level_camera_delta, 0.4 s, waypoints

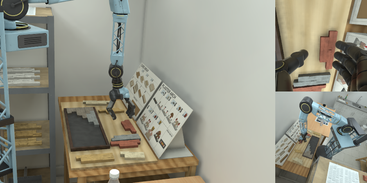R -35 782 1737, 17 98 5, 94 -17 30, 66, tips 0 -46 176, 30 44 178, 0 44 178, -30 43 178. Camera 870, 3 34 94, 100 -8 0

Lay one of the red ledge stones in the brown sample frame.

R542521490495500519501t500500500i500500500r500500500
